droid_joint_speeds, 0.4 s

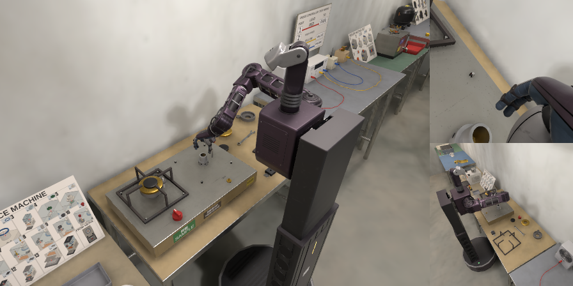R joints 95 16 -119 121 39 -72 107, 425 45 171, 1 -1 -100, 97 26 1, 55, tips 12 6 104, 20 73 105, 6 73 105, -8 34 55, -18 33 50. Torso joints 745. Base. Camera -375 757 1030, 56 -56 -61, -70 -71 0

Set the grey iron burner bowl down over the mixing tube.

[0.00, 0.00, 0.00, 0.00, 0.01, 0.00, -0.01, 0.32, 0.000, 0.000, 0.000, 0.000, 0.000, 0.000, 0.000, 0.000, 0.000, 0.000, 0.000, 0.000, 0.000, 0.000, 0.000, 0.000, 0.000, 0.000, 0.000]
